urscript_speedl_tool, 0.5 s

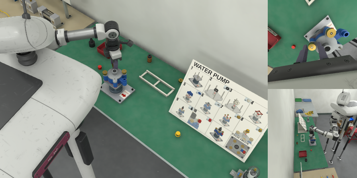R -109 1105 1042, -1 100 -1, 38 0 -93, 32. Base. Camera 1250, -1 78 62, 100 1 0

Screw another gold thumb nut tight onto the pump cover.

speedl(in_tool([0.000, -0.001, 0.000, -0.01, 0.00, -0.76]), a=5)
rq_move(181)
set_base([0.000, 0.000, 0.000])
